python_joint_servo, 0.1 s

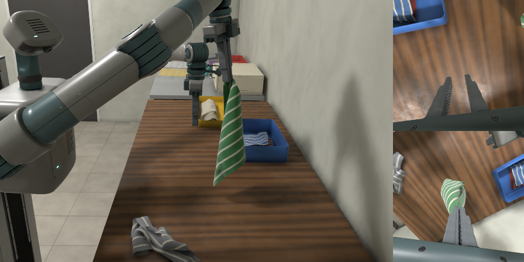R joints 125 -3 -86 54 -70 106 -85, 627 86 406, 17 0 -99, 55 83 10, 2. L joints 114 55 -95 113 -72 97 60, 525 304 182, 0 0 -100, 2 -100 0, 30. Torso joints 567. Base. Camera 567 -1032 676, -3 93 -37, 100 4 2
right.servo_j([2.185, -0.054, -1.503, 0.950, -1.225, 1.847, -1.477])
right.gripper.move(0.002)
left.servo_j([1.984, 0.956, -1.666, 1.976, -1.259, 1.701, 1.044])
left.gripper.move(0.030)
torso.move(0.567)
base.move(0.000, 0.000, 0.000)

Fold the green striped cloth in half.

right.servo_j([2.185, -0.054, -1.503, 0.950, -1.225, 1.847, -1.478])
right.gripper.move(0.000)
